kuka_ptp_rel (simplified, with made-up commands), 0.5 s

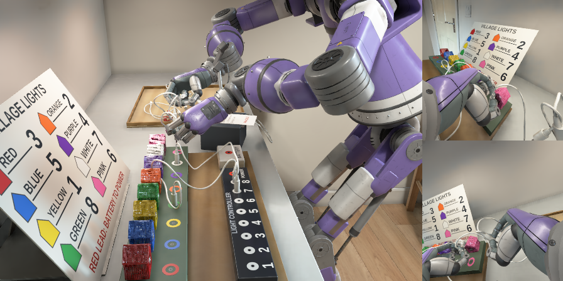R joints 96 28 -99 115 3 -57 149, 503 109 124, 20 79 -58, 97 -24 1, 0, tips 18 36 106, 19 54 109, 7 45 63, -10 43 56. L joints 80 61 -87 128 0 -81 154, 513 214 86, 61 -34 -71, -53 -85 -5, 0, tips 20 -35 106, 23 -54 107, 7 -45 62, -10 -43 56. Torso joints 421. Base. Camera 463 1116 465, -4 -92 -40, -100 5 -1

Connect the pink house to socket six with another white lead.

R: PTP_REL {A1 -0.21, A2 0.02, A3 0.17, A4 -0.18, A5 -0.20, A6 0.22, A7 0.18}
R: GRIP(0.1)
